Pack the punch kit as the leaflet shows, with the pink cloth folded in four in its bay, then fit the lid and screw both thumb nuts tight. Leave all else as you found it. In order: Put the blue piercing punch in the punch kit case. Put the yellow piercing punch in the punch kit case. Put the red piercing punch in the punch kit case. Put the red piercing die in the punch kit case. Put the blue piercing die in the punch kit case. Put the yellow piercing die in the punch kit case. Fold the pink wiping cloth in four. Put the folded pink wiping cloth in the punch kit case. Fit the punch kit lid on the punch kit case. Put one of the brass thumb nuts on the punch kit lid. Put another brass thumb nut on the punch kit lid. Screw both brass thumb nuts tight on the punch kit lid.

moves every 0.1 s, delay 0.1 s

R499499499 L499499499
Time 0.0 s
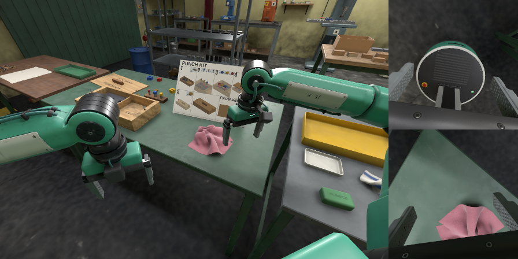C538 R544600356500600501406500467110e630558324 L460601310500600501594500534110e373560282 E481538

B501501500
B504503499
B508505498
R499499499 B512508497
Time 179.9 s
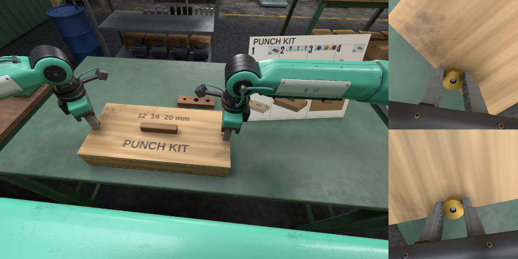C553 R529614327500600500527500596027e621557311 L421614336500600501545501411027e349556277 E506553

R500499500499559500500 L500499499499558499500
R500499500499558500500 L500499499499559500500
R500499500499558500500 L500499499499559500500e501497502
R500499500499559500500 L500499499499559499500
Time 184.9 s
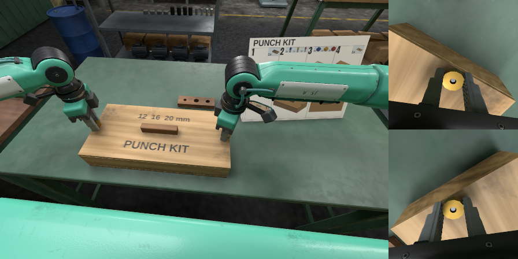C553 R529615327500600500451500413028e621560312 L421615336500600500477500597027e349556277 E506553

R501500499500558500500 L501499499500558499500
R501500499500559500500 L501499499500559499500
R501500499500559499500 L501499498500559499500
R501500499499559499500e498498501 L501499498500559499500e501499501
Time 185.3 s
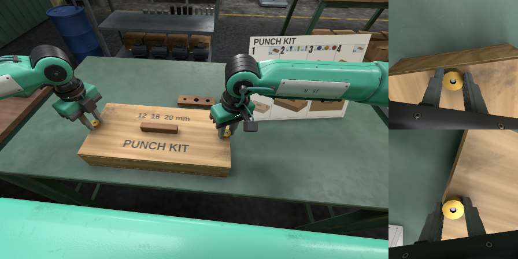C553 R529614327500600500404500471028e621559311 L421614336500600500551500586027e349556277 E506553

R501500499500559500500 L501499498500559499500
R501499499500559500500 L501499498500559499500
R501499499500559499500 L501499498499559499500
R500499499500559499500e499497501 L500499498499559499500e501498501
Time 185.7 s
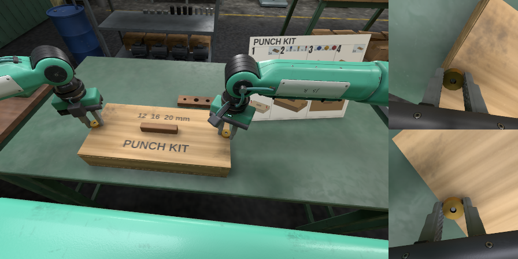C553 R529615327500600500425500566028e621558311 L421614336499600501600500502027e349556277 E506553

R500500499500559500500 L500499498499559499500
R500500499500559500500 L500499498499559499500
R500500499499559500500 L500499498499559499500
R500500499499559500500e501498500 L500499498499558499500e500497500
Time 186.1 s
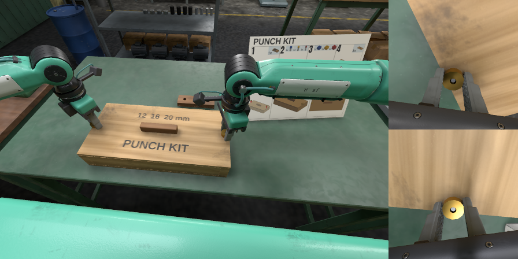C553 R529614327500600500504500600028e620558312 L421614336500600501564501423027e349556277 E506553

R500499499500559500500 L500499498499559499500
R500499499499559499500 L499499498499559500500
R500499499499559499500 L499499498499559500500
R500499499500559499500 L499499499499559500500
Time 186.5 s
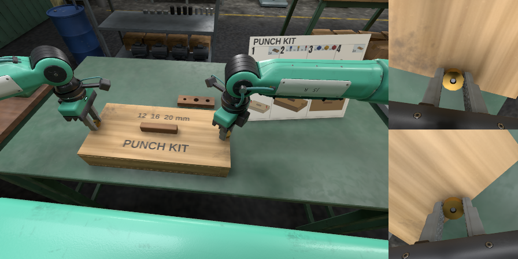C553 R529615327500600500574500567027e620557311 L421614336500600501491501400027e349556277 E506553

R500500499500559499500e500497500 L499499499499558500500e501498503
R500500499500558499500 L499499499499558499500
R500499499499559499500 L499499499499559499500
R500499499499559499500 L500499499500559500500
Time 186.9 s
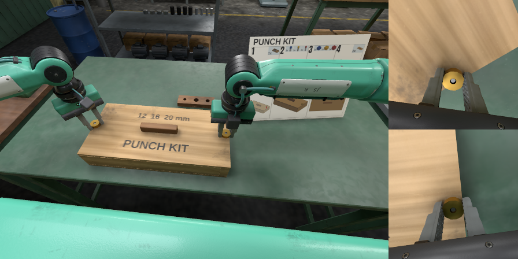C553 R529615327499600500596501474027e621556311 L421614336500600500411500454027e349556277 E506553

R500499499499559499500e499497500 L500499500500559499500e500498502
R500499499499556499500 L500499500500556499500
R500499499499541499500 L500499500500541499500
R500499499499523499511 L500499500500524499511
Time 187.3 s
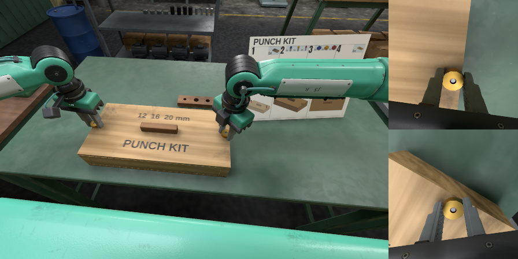C553 R529615327499600501545501411027e621555311 L421614336499600499407500536027e349556277 E506553

R500499499499510500500 L500499499500511499500
R500499499499503500500
R501500499 L501499499
R501500499500496500500 L502499499500495500500
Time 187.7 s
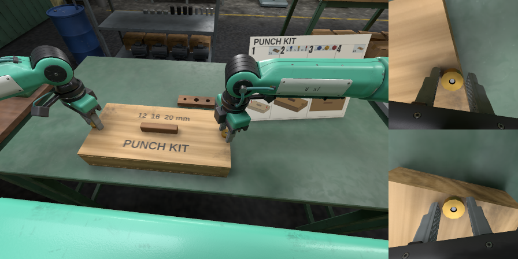C553 R529615327500600500531500405038e621555311 L420614336500600499413500549038e349556277 E506553

R501499499501477500500 L502499499500476500500
R501499499501456500500 L501498499500456501500
R501499499500446501500e501501500 L500498499500446501500e501496501
R501499499500444501500 L501499499501444501500
